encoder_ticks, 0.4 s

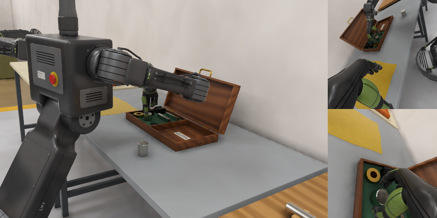R joints 72 21 -88 103 48 -60 43, 455 58 61, 1 -1 -100, 70 71 0, 53, tips 15 13 124, 23 80 125, 6 81 126, -10 40 66, -21 39 60. L joints 83 119 -82 106 130 -81 -76, 224 494 192, 0 -1 -100, -50 87 -1, 96, tips 15 12 123, 21 -106 124, 4 -106 125, -13 -107 122, -28 -104 102. Torso joints 453. Base. Camera -559 -951 522, 72 63 -29, 67 -74 4
2869,2288,1041,3218,2594,1363,2537,53,15,13,124,23,80,125,6,81,126,-10,40,66,-21,39,60,2995,3406,1117,3254,3527,1126,1185,96,15,12,123,21,-106,124,4,-106,125,-13,-107,122,-28,-104,102,453,0,0,2048

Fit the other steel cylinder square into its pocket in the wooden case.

2915,2357,1053,3303,2688,1370,2454,57,15,11,124,23,82,125,6,83,126,-10,40,66,-21,39,60,2995,3406,1114,3255,3527,1129,1184,96,15,12,123,21,-106,124,4,-106,125,-13,-107,122,-28,-104,102,454,0,0,2048
